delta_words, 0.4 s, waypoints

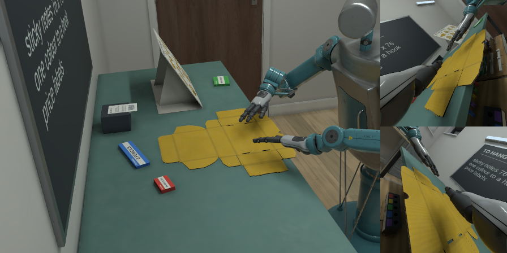R 200 750 1442, -28 91 -30, -54 -41 -74, 29, tips 56 104 74, 27 143 97, 4 153 102. L 248 751 1175, -36 91 20, 74 40 -54, 29, tips 55 -104 75, 26 -142 99, 4 -153 102. Base. Camera 1582, -3 46 89, 100 6 0

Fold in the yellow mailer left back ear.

R right 13 down 28 near 59 tipaway 0 close 1t500500500i500500500m500500500 L left 56 down 12 away 25 open 1i500497496m500500500 B500500500
